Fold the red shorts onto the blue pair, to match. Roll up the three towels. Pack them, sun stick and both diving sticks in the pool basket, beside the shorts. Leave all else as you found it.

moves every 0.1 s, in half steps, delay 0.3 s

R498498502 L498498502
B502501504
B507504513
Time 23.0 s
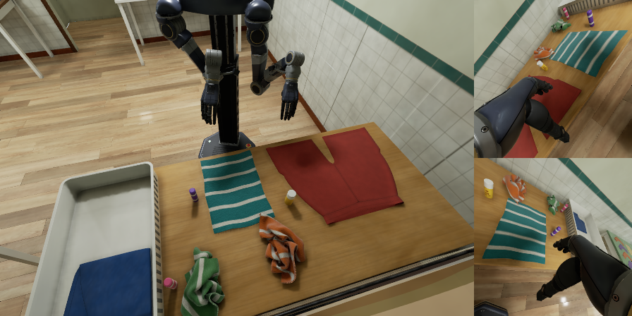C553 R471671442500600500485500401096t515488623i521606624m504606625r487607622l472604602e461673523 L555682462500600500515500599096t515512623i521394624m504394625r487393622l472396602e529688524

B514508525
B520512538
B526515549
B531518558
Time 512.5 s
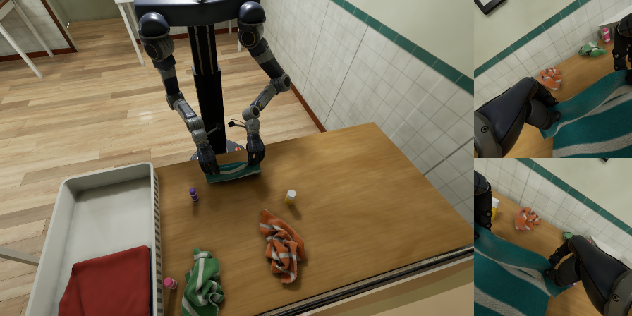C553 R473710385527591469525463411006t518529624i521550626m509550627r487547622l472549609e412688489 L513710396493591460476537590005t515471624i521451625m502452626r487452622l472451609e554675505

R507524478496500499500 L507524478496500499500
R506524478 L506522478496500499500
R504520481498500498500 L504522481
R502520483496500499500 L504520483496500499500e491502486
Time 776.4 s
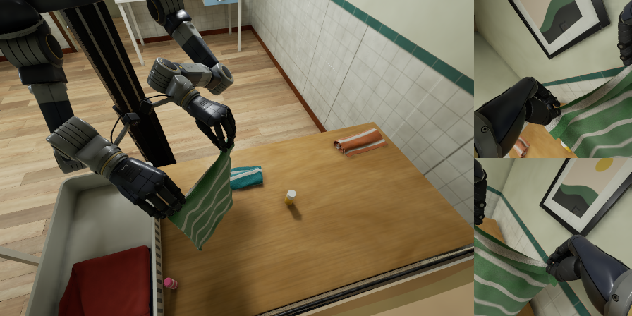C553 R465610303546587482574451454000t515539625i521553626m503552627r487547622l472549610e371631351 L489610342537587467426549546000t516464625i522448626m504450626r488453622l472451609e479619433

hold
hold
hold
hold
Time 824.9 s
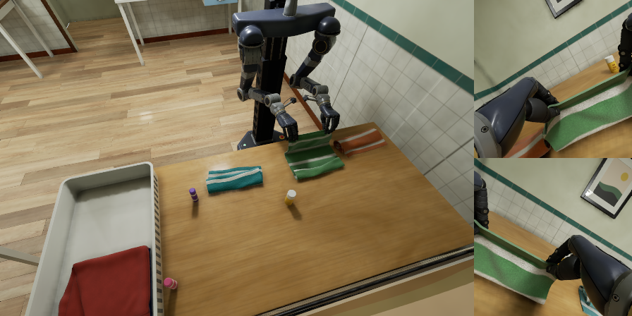C553 R572705428534577446521438424000t514539625i523550626m506554627r488547622l472549609e511715535 L615705440500578437479562576000t515462625i521448626m502448626r487453622l472451610e599713562

B543501502
B532500501
B519500501
hold
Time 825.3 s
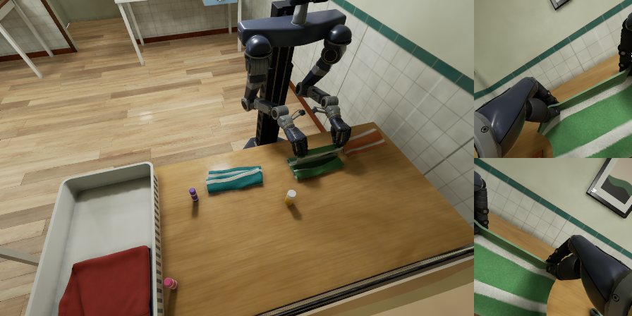C553 R579706406534578447522439424000t514539625i523550626m506554627r488547622l472549609e517714514 L622706418500578437478561576000t515462625i521448626m502448626r487453622l472451610e605712542

hold
hold
hold
hold
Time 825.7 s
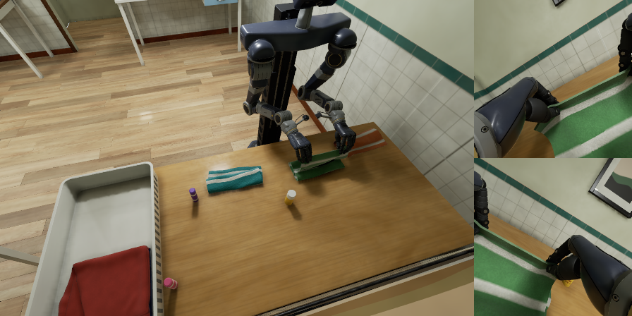C553 R581705403534577447522438424000t514539625i523550626m506554627r488547622l472549609e518714509 L623705414501578437478562576000t515462625i521448626m502448626r487453622l472451610e606712537

hold
hold
hold
hold
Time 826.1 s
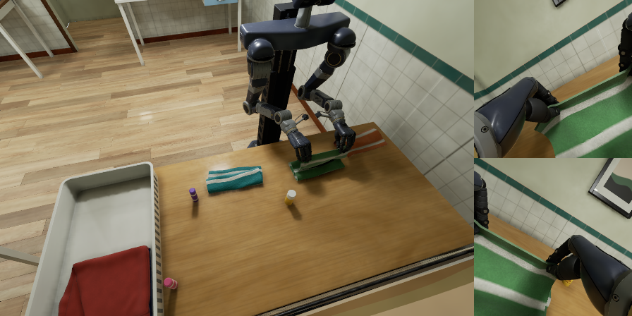C553 R581706402534578447522439424000t514539625i523550626m506554627r488547622l472549609e518715509 L623706414501578437478561576000t515462625i521448626m502448626r487453622l472451610e606713537

hold
hold
R498486500502500502500 L498486500502500502500
R494472501504500501500 L494472499504500501500
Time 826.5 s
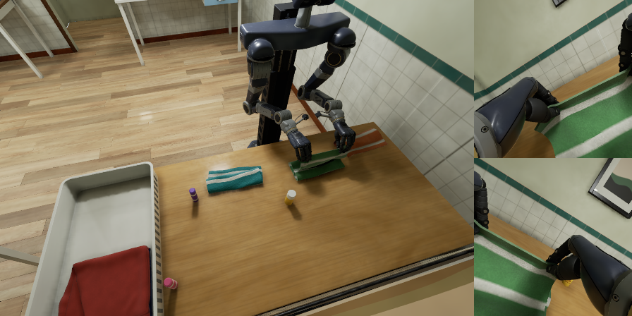C553 R581706402534578447522438424000t514539625i523550626m506554627r488547622l472549609e518715509 L623705414501578437478562576000t515462625i521448626m502448626r487453622l472451610e606712537

R494466501507502503500 L494468499506502501500
R494468501507502503500 L494468501507502503500
R496468501507500503500 L496468501507500503500
R496468501507500503500 L496468501507500503500
